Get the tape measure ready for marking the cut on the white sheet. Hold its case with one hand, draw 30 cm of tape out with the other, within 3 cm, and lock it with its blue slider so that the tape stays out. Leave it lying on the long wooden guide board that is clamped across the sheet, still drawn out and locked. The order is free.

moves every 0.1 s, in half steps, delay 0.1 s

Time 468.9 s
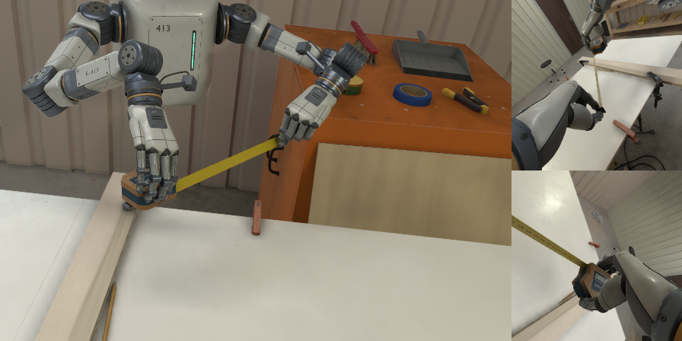C533 R475641443482597481560495420063t524507625i522583626m505587625r488590622l472583609e414627496 L539642499473596502552513585000t515456623i516446625m507455563r490458556l478458551e571626578

Rt504528496
Rt502527496r501498500
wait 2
Rt513526495
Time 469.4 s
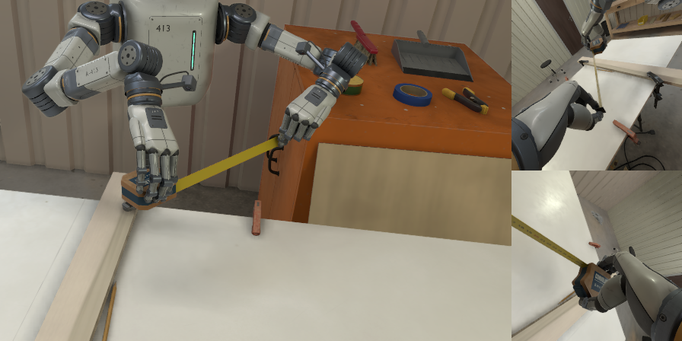C533 R475641443482597481560495420063t524507625i522583626m505587625r488590622l472583609e414627496 L539642499473596502552513585000t515456623i516445625m507455563r490458556l478458551e571626578

hold
hold
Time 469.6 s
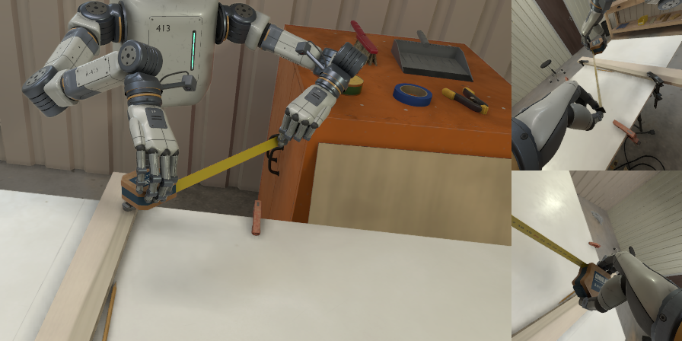C533 R475641443482597481560495420061t529508624i522583626m505586625r489589622l472583609e414627496 L539642499473596502552513585000t515457623i516446625m507455563r490458556l478458551e571626578

Rr500498500
Lt503484493i503518492r500499499
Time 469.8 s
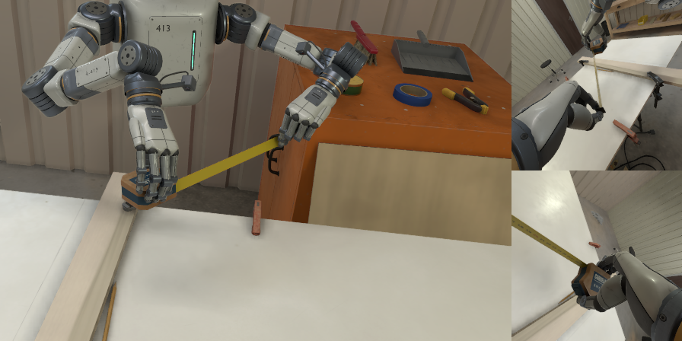C533 R475641443482597481561495421061t530508624i522582626m505586625r489589622l472583609e414627496 L539642499473596502552513585000t515457623i517446625m507455563r490458556l478458551e571626578

hold
Rt507526496
